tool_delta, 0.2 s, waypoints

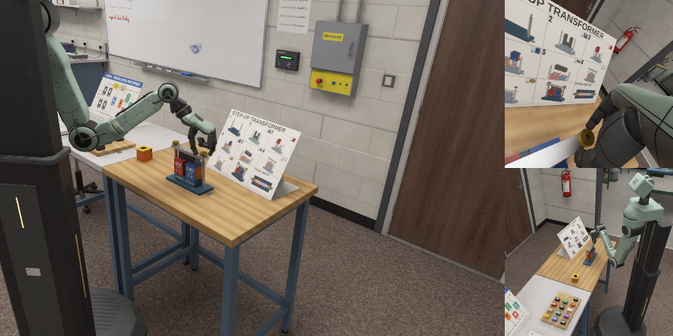R -159 513 1300, 0 100 0, 100 0 0, 22, tips 19 28 149, 20 85 150, 8 53 89, -14 48 79. Base. Camera 1569, 3 40 92, 100 -7 0

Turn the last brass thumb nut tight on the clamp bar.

R492485499500500500499t500500500i500500499m500500500r500500500 B500500500
